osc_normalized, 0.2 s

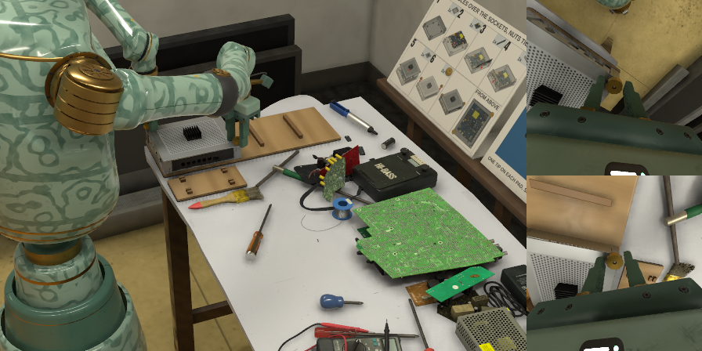R 488 111 61, 0 0 -100, 37 -93 0, 31. L 316 272 61, 0 -1 -100, -33 94 -1, 31. Base. Camera -199 -1526 1159, 35 75 -56, 91 -42 0

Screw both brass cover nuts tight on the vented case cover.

[-0.001, 0.003, 0.006, -0.002, 0.004, 0.675, 0.43, 0.002, -0.002, 0.002, 0.003, 0.000, 0.659, 0.43, 0.000, 0.000, 0.000]
